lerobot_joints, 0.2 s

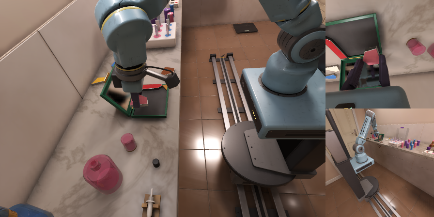R joints -1 37 43 89 -51 69 30, 560 260 953, 12 2 -99, -6 100 1, 39. Torso joints 436. Base. Camera 432 563 1261, 14 -66 -74, -99 -8 -12
{"j1.pos": -1.3, "j2.pos": 37.2, "j3.pos": 42.6, "j4.pos": 89.2, "j5.pos": -51.1, "j6.pos": 69.4, "j7.pos": 29.9, "grip.pos": 54, "t1.pos": 436.3, "forward.pos": 0.0, "left.pos": 0.0, "turn_left.pos": 0.0}

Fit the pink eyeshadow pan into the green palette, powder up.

{"j1.pos": -2.3, "j2.pos": 37.9, "j3.pos": 40.9, "j4.pos": 91.4, "j5.pos": -51.2, "j6.pos": 65.5, "j7.pos": 36.1, "grip.pos": 47, "t1.pos": 436.4, "forward.pos": 0.0, "left.pos": 0.1, "turn_left.pos": 0.0}
